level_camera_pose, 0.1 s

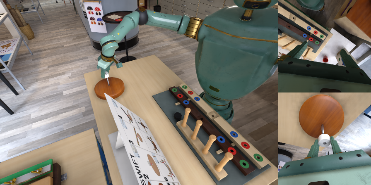R -228 501 704, -32 94 14, -38 1 -92, 37. L 457 347 242, 0 100 0, 69 0 -72, 110. Base. Camera 625, -4 69 73, 100 5 0
R443625426468594514462501408037 L614587311500600500569500428110 B500500500

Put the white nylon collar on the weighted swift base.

R443626426468594514462501408000 L614587310
